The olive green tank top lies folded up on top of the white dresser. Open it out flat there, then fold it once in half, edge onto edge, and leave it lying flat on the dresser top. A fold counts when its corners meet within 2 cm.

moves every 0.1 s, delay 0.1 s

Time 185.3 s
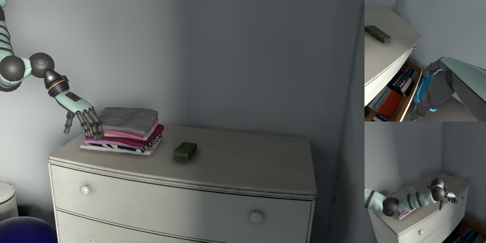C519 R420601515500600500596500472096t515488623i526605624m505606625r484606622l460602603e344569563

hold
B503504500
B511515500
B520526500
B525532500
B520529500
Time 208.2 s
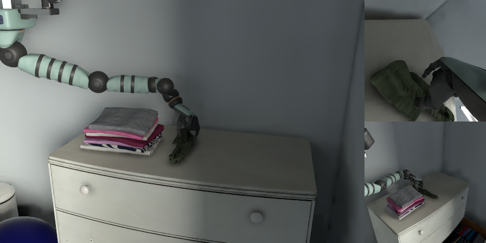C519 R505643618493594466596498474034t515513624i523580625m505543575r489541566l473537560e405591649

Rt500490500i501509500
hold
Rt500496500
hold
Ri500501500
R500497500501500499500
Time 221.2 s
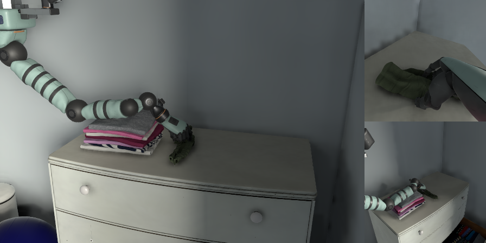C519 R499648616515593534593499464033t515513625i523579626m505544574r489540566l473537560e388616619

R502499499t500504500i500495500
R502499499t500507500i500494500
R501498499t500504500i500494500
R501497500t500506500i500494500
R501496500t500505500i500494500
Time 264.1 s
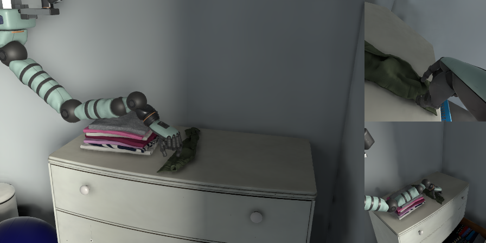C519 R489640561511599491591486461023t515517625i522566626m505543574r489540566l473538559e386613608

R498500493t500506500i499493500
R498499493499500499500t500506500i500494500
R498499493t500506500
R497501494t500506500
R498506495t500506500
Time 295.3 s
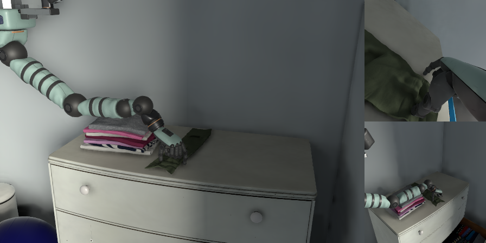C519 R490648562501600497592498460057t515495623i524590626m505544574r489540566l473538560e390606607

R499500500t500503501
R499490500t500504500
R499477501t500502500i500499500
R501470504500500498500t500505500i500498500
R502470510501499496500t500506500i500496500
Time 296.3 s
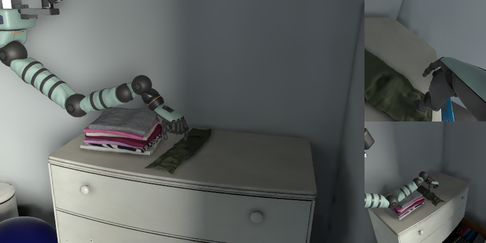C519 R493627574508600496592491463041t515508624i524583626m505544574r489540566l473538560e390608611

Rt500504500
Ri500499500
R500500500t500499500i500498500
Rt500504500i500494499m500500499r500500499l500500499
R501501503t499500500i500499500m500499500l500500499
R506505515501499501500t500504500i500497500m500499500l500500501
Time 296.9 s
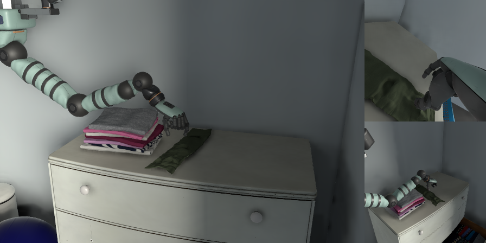C519 R494626577509600496592490463035t515511624i523578626m505544574r489540566l473538559e391608614

R512510529503498502500t500506500i500496500m500500501l500500501
R515512535504498502500t500509500r500500501
R515512535503498501500t500505500i500495500m500501500
R515512536503497501500t500504500i500496500
R514512536504497502500t500503500
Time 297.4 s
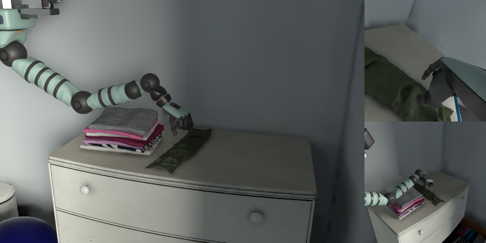C519 R500630591507600501594494466023t515520624i523572625m505544575r489540566l473538560e395607620

R515512535504498502500t500501500i500499500
R515512536503498502500t500505499i500495499m500500499r500500498l500500499
R514513535503497501500t500501500i500500501m500499500r500500499
R513513532503497501500t500502500i500499500
R509515523503498501500t500506499i499495499m500500499r500500499l500500499
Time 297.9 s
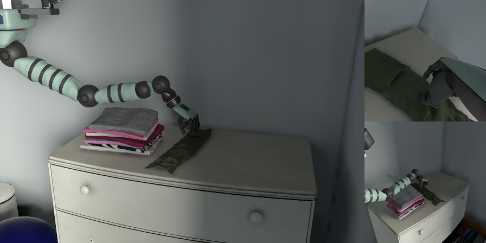C519 R508637612503600508595500470017t515524624i522567625m505544574r489540565l473538559e399601628

R506516514t499500500i500501500m500501500r500500501l500500501
R502519505t500499500l500500501
R500519502t500497501m500500501
R497512500500499500500i500501500
R494504501500498500500
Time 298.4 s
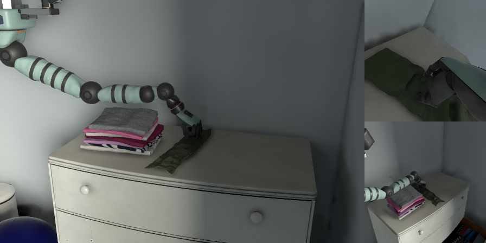C519 R511647619502599511596501472017t515525624i522569626m505544574r489540566l473538560e401599630

R492501501500497500500
R491501502500497500500t500499500
R491501502500497501500
R491501501
R494501500500499500500
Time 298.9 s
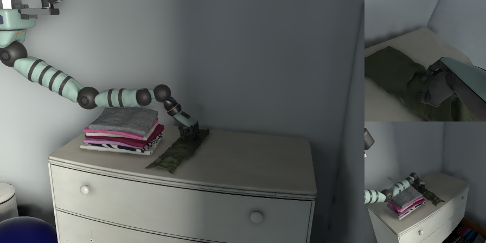C519 R507647620501599511597501476017t515525624i522569626m505544574r489540566l473538560e398605629

R498499500t499497500i500501500
R500489500i500502500
R500477501t499496500
R502472509500500497500t500496500i500504500
R504475518499500495500t500499500i500502500
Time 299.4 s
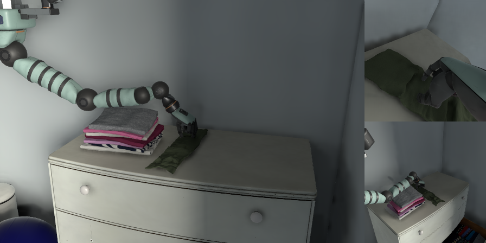C519 R505643620501599511597501477021t514522624i523571626m505544574r489540566l473538560e397606629

R505480524499500495500t501496500i501504500
R507481527499500496500i500503500
R509485530499499497500i500503500
R509490532499497498500
R506495521
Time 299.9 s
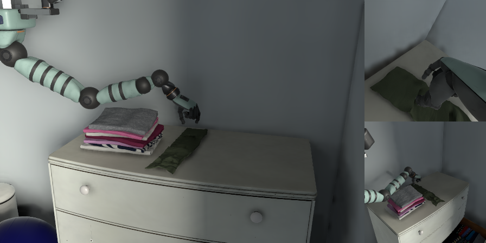C519 R509631633509599509597493478028t515517624i523576626m505544574r489540566l473538560e398606637

hold
hold
hold
R505508512505502501500
R511516523509504503500
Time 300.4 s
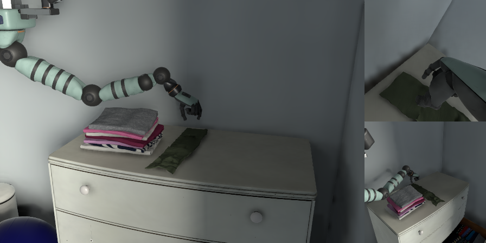C519 R510630638510599509598492480028t515517624i523576626m505544574r489540566l473538560e399605640

R513519526510505503500
R512520524509505503500
R508523518506503502500
R506523512
R503521506
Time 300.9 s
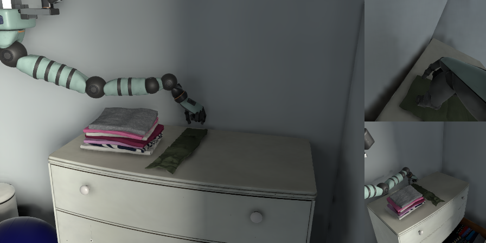C519 R516641651506597523596501472029t515517624i523576626m505544574r489540566l473538560e404595643

R501516502
R500509500
hold
hold
hold
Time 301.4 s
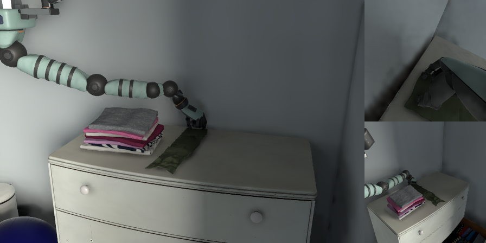C519 R517648653506597524596501472029t515517624i523576626m505544574r489540566l473538560e404594644

hold
R500501500
R500502500t500502500i500498500
R500502500t500505500i500496500
R500502500t501516498i499486498m500500497r500500498l500500498
Rt501525494i498478494r500500497
R500503500t501521495m500500497l500500497
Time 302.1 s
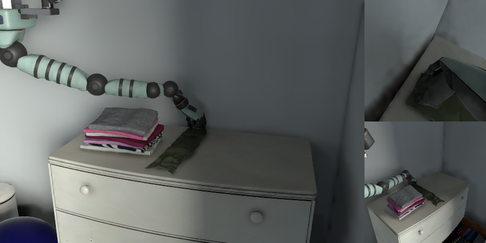C519 R517648653506597524596501472016t516525624i522568625m505544573r489540565l473538559e404593644

Rt500509498i499492498m500500497r500500497
R500500501t500499502i500501502m500500497r500500497l500500498
Rt499497502i500503502m500500497l500500498
R499502500i500503502m500500497r500500497l500500498
R500503500m500500497l500500498
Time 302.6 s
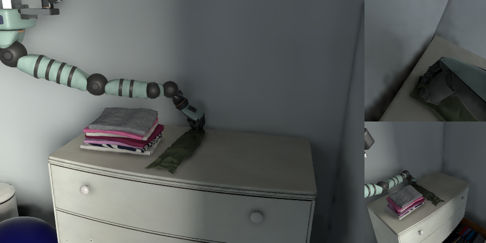C519 R517648653506597524596501472001t516536622i522559623m505544568r489540561l473538555e404593644

Rt499497501i500502501m500500499r500501499l500501499
Rt499497501m500500501r500501501l500501500
Ri500502501m500500502l500501501
Rt499495501i500504501m500500503r500500503l500500502
Rt500491501i501508501m500500505r500499504l500499504
Rt500488502i501510501m500500506r500499505l500499504
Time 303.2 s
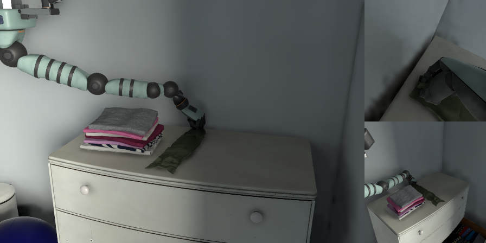C519 R518648653506597524596501472003t516534623i522561624m505544568r488541561l473539555e405592644

Rt500489501i501509501r500499504
Rt499490501i501507501l500500502
Rt498491501l500500501
Ri500504501
Rt499499501i500501501
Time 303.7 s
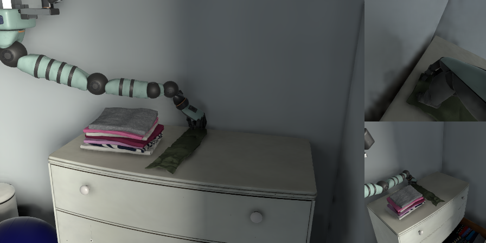C519 R518648653506597524596501472019t516523624i523571625m505544574r489540566l473538560e405592644

Rt500504500i500496500
Rt501516497i499485496m500500498r500500498l500500498
R498504500t502527492i498475491m500500497r500500497
R498503500t502527491i498476490m500500497l500500497
Rt501519493i499484494m500500497r500500497
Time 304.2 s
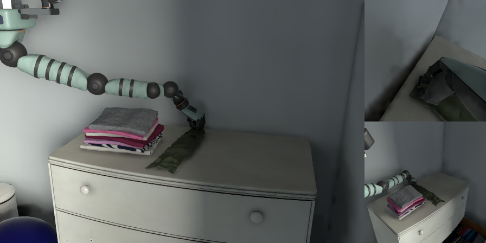C519 R517649653506597524596501472000t517537621i521556622m505544572r489540564l473538558e405592644

Rt501515494i499487495m500500497r500500497l500500498
R500502500t500513495i499488496m500500497l500500498
Rt500509498i500492498m500500497r500500497l500500498
Rt500506499i500496499m500500497l500500498
R499503500t500505500i500497500m500500497r500501497l500501498
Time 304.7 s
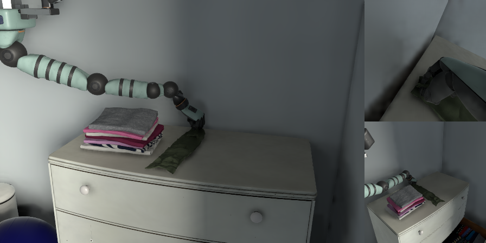C519 R517648653506597524596501472000t517537622i521556623m505544567r489540560l473538555e405593644

Rt499504500i500498500m500500497l500501498
Rt499505499i499496499m500501498
Rt500514495i499487495r500502499l500501499
Rt501521491i498481491
Rt501523490i498479490m500500499l500501499
R499503500t502523490i498479490r500501499l500501499
hold
Rt502524490
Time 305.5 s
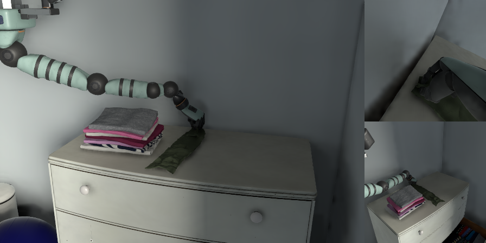C519 R517648653506597524596501472000t516538623i521555624m505545563r488543556l472540551e405592644

Ri498478489
hold
Rt502525489
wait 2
R497493498498500499500t501519492i499483492
R496481495495500498500t501515494i499486494
R495473491494500497500t500512496i499489496
R496469488493501497500t500510497i499491497
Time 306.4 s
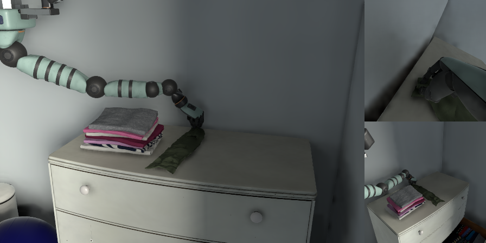C519 R516645652507598520596499472000t516538623i521556624m505545563r488543556l472540551e403597645

R492468482491501498500t500509497i499492497
R491465479491500498500t500508498i499493498
R490465474491500498500i499494498
R489467471491501498500t501507498
R488469469493502497500t501507498
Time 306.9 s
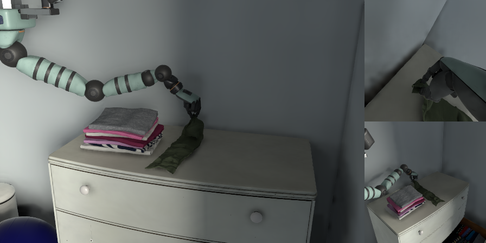C519 R512626641513599505595489472000t515537624i521556625m505545563r488543556l472540551e401601647

R488471467495502497500
R487473464495501497500i500494498
R487475464495501497500t501506498m500500501r500499501
R486481462497502497500
R486485460498502498500l500500501
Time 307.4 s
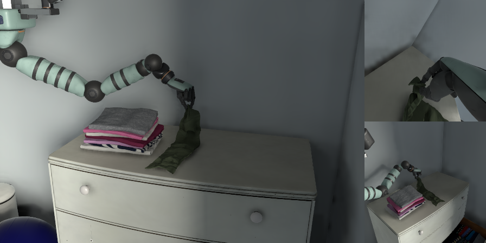C519 R505611622519598495594480471000t515537624i521557625m505545563r488543556l472540551e401601644

R485490459499502499500i500495498
R486494461500503500500
R488500469501502500500
R493502479
R494504483502500500500
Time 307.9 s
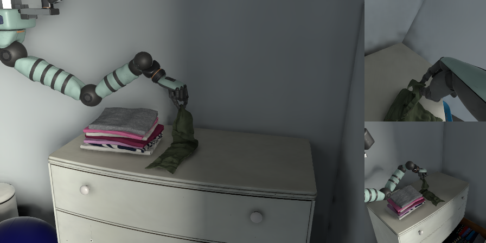C519 R498606601521597493592478467000t515538624i521557625m505545564r488542557l472540552e399604633

R495503485r500500501
R494503484502501500500
R497502487m500500501e488511478
R498501490502500499500e488509476
R496502494e490506477
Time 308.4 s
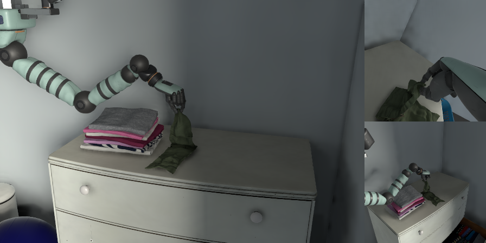C519 R495607593521598496592479466000t515538624i521557625m505545564r488542558l472540552e394609624

R496504497501500500500e492503482
R498504497501500500500e496498485
R499503496502500500500e498496486
R499503495
R499504494
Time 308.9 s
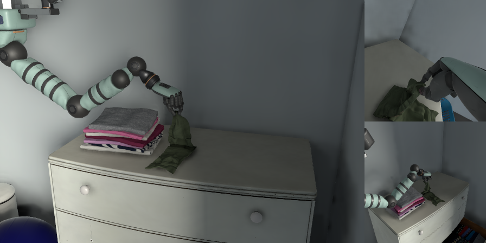C519 R493609589521598498591479465000t515538624i521557625m505545565r488542558l472540552e390610614

R499504494501500500500
R498503493502500500500
R498502493
R499502493501500500500
R497505492502500500500
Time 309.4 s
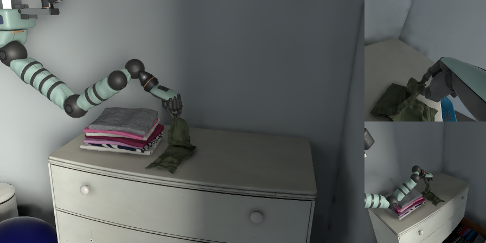C519 R492610586521598500591480465000t515538624i521557625m505545565r488542558l472540552e389608609

R493512479504501501500
R489520466506501502500
R487526463507501502500
R488528465508501502500
R489529468507501503500
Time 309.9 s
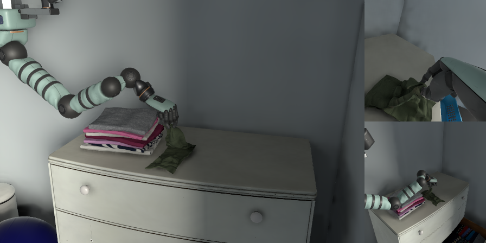C519 R487619573519598508591485462000t515538624i521557625m505545565r488542558l472540552e386606599

R490528470506501503500
R491529474506500502500
R492528478505500502500
R493525481504500502500
R495523484503500502500
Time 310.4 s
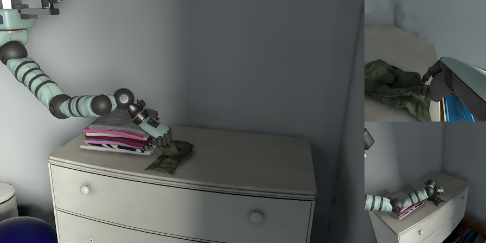C519 R481635558514597520592495460000t514538624i521557625m505545565r488542558l472540552e381603590

R496521486
R496517489500500501500
R497510494500500501500
hold
hold
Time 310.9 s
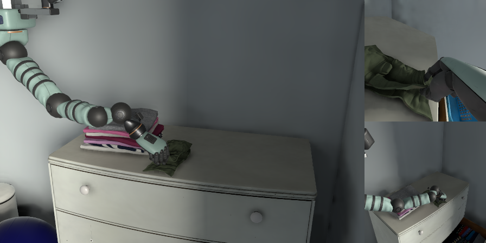C519 R479645551512597523592498460000t514538624i521557625m505545565r488542558l472540552e380601587

hold
hold
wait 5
R498494495499500500500
R496488490498500500500
R496488486497500500500
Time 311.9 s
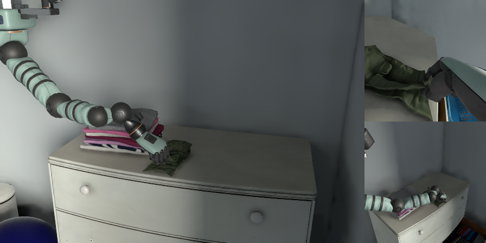C519 R479644551512597522592498460000t514538624i521557625m505545565r488542558l472540552e380601587

R496494486497500500500
R495501487498500501500
R495506488
R497509491500500501500
R499510495
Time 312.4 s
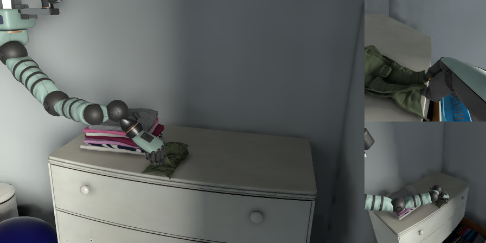C519 R476642544511598519592497460000t514538624i521557625m505545565r488542558l472540552e379598584

R500506498
hold
hold
hold
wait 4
R500502499500500501500
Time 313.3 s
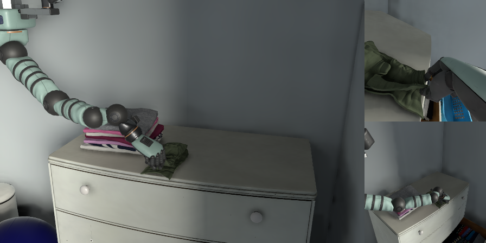C519 R476645542510598519592498460000t514538624i521557625m505545565r488542558l472540552e379597584

R499504498500500502500t501505499l500499500
Rt501499500i500501500m500499502r500499502l500499502
R500501500t501487501i501512501m500499505r500499505l501498505
Rt501479501i502519501m500500506r500498507l501498506
Rt500481500m500500506r500499506l500499505
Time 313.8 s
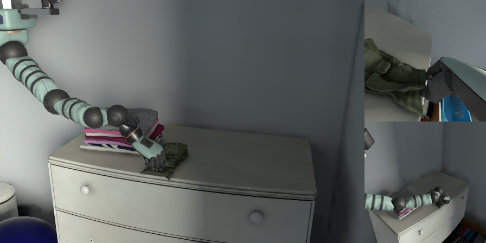C519 R476646542509598519592500460007t515531624i522563626m505544568r488541561l473538555e379596584

Ri501510500m500500505r500499504
hold
hold
hold
hold
R500499498
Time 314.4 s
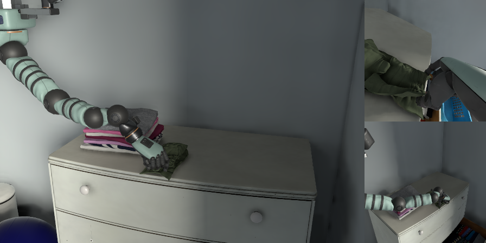C519 R476646542509598519592499460030t515516624i523577626m505544574r489540566l473538559e379596584

R498496493499500500500
R496490487498500500500
R497482489495500499500
R500474494493500499500
R502473504493500500500
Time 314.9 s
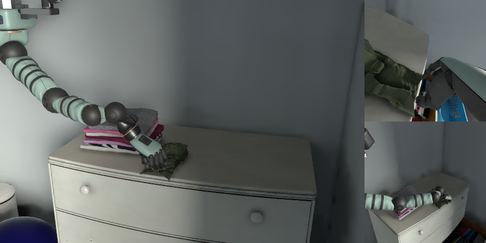C519 R475641537509598515592497460030t515516624i523577626m505544574r489540566l473538559e379595582

R506472510493501500500
R509479521494501500500
R512485529495500501500
R514489532496500501500
R515489532496500501500
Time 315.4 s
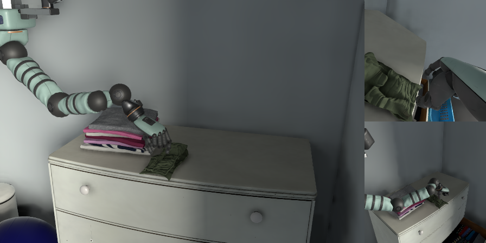C519 R478629545509600503591493460030t515516624i523577626m505544574r489540566l473538559e381601589

R513491529496500501500
R511493525496500501500
R508496519
R506499513
R503499505
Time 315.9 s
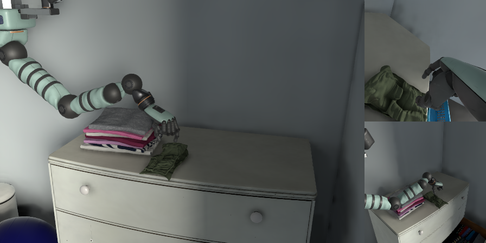C519 R485624560508600496591492460030t515516624i523577626m505544574r489540566l473538559e386606601

R501500502
hold
hold
R504502513501501500500t500498501i500501500
R508505526501501501500t500495501i500505500
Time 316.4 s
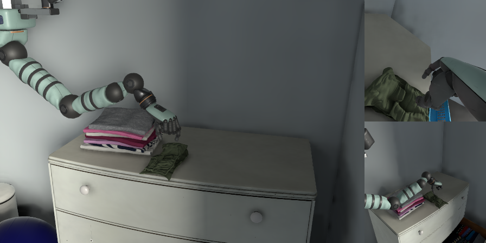C519 R486624561508600496591492460030t515516624i523577626m505544574r489540566l473538559e387606602

R510507532501501502500t501493500i501507500
R509508529
R508511527501501501500t500497500
R507515525501501502500
R507520522500501503500
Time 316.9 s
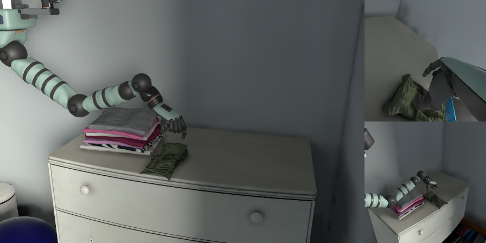C519 R491629578505600499591495458041t515509624i524584626m505544574r489540566l473538559e391609615

R507523518500501502500
R503519508501501501500
R499514499
R499511495
R499511496
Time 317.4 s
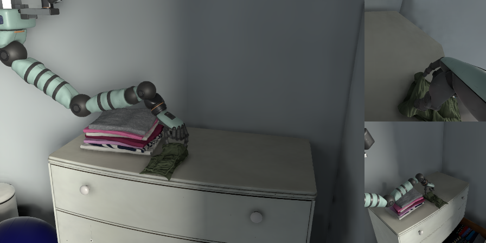C519 R492639583502600500590498457041t515508625i524584626m505544574r489540566l473538559e392611621

R499510496t500503500i500496500
R499509497t500508499i499491499m500500497r500500497l500500498
R499509497t501513499i499486499
R499509497i499490499m500500497r500500497l500500497
R499509498m500500497r500500497
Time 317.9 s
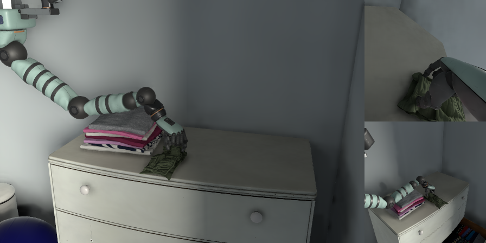C519 R492644581503600500590498457026t515518624i523574625m505544572r489540564l473538557e390612619

R499509499t500503500i500497500m500500497r500500497l500500498
R499507499m500500497r500500497l500500498
R500504501i500499500r500501498l500501498
R504502508r500501500l500501500
R508502516m500500501r500501502l500500501
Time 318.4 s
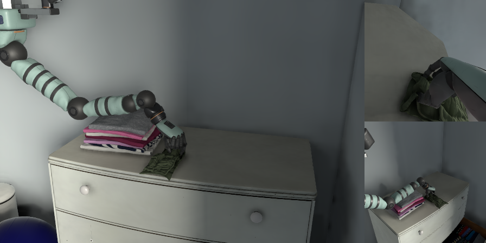C519 R492647581503600500590498457019t516523624i523570625m505544568r489541560l473538554e390613619

R511502520m500500503r500500503l500500502
R511502520l500499502
R511502520i500501501m500500503r500499502
R511502520t500499501l500500502
R511502520
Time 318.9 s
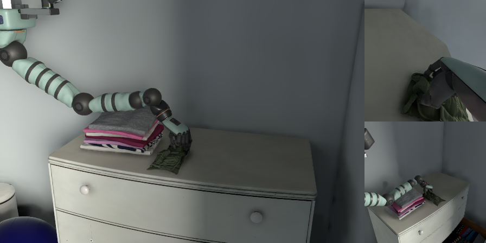C519 R498647591503600500590498457020t515522624i523571625m505544571r489540563l473538557e394610624

R510502518t501500501i500499500m500500501r500500501l500500501
R507502512t501501500i500498500
R502500505r500500501
R500489501t501498500i500503500m500500501r500500501l500500501
R499476500t501500500i500501500r500500501
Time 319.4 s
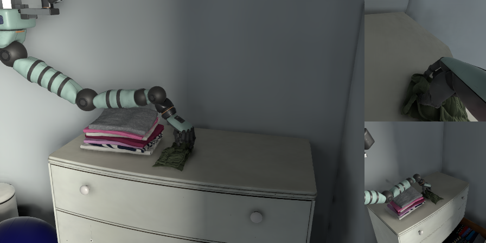C519 R502646596502600500590498457020t514522624i522570626m505544572r489540564l473538558e397606628

R498468496499497498500t501496500i501505500m500500502r500500502l500500501
R496469491498493497500t500499500i500501500
R493475483498494497500t500496500i500504500r500500501
R491478476499496497500t500499500i500501500
R489483470500499498500t500496500i500504500
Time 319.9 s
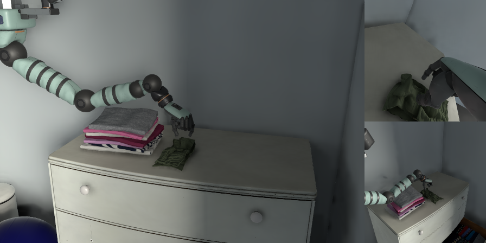C519 R500630591507600497593493464026t515518624i523575626m505544574r489540566l473538559e396606624

R487487465500502499500t500499500i500501500
R488489467t500498500i500502500
R489491469500502500500
R491495476
R495498486
